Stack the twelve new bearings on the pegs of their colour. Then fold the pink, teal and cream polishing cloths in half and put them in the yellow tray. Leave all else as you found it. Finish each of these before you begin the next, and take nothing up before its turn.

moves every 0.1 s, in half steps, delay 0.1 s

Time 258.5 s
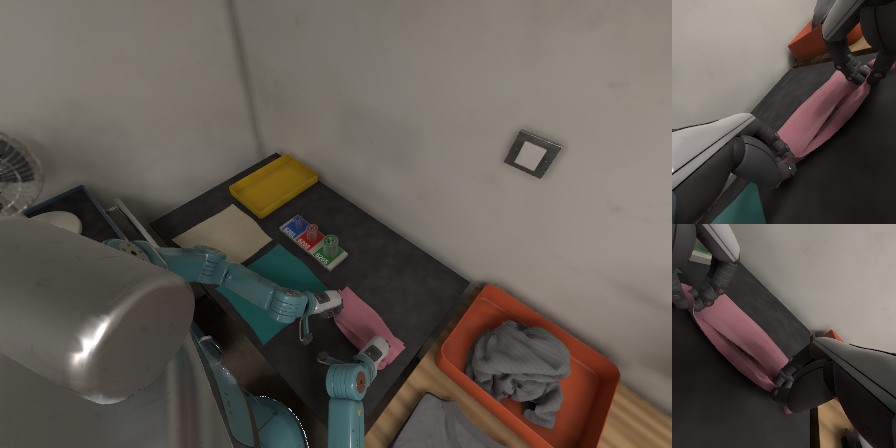C550 R526723318511599511570484570000t516540623i521554625m504556624e500692224 L497723349510599507419512443000t515458623i521444625m504445624e408686369

R501486498 L500484500
R501482498 L500484500
R502482501i499495498 L502484501
R502482504501500498500 L502484501501498498500
R505478507503498497500 L505476504504498495500
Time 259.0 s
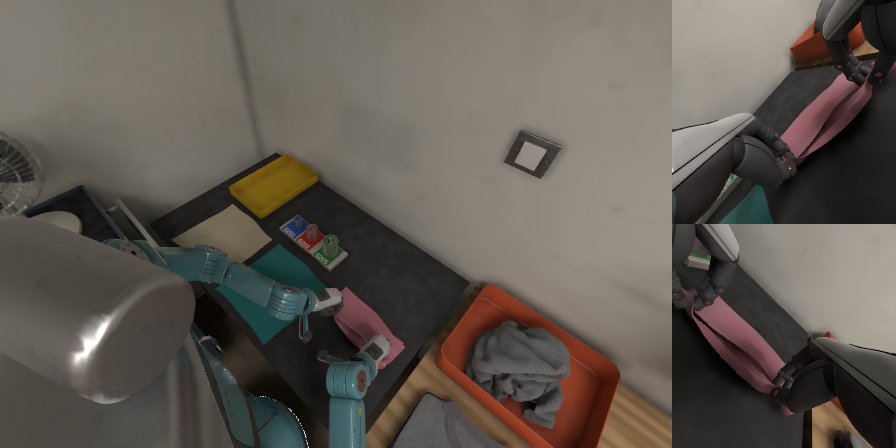C550 R526719318511599511570484570000t516539623i521554625m504555624e501692224 L497719350510599507419512443000t515458623i521444625m504446624e409685369

R511466509505498494500 L506466508505498494500
R514458512508498494500 L508456509507498492500
R512456513507498495500 L508454509507498492500
R511456512507496495500 L508454509505498491500
R511454512505496494500 L508454509505496491500e512488510
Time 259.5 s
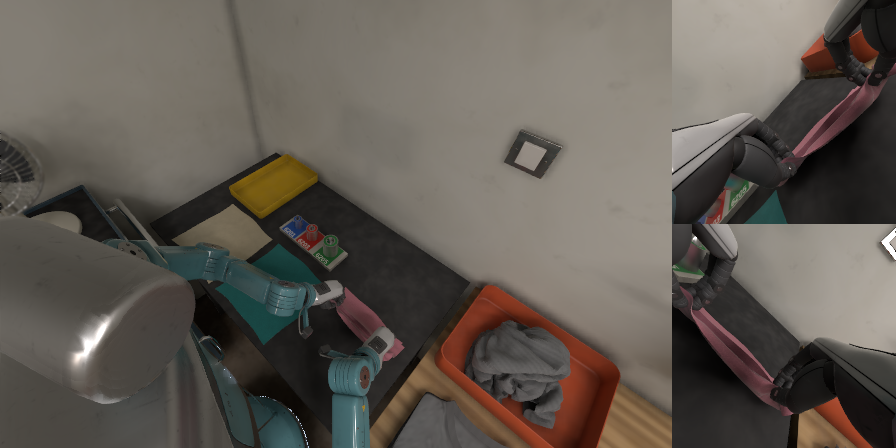C550 R529710321515598516568478570000t516539623i520554625m504555624e503690226 L499709352515598512421519442000t515458623i521444625m504446624e411684370

R511454512505498494500 L508454509507496492500
R509454511508498494500 L506454508507498492500
R508454509508496494500 L505454507507498492500
R506454508508496494500 L503454505508496491500
R506452508508498494500e519488508 L505454504508496491500
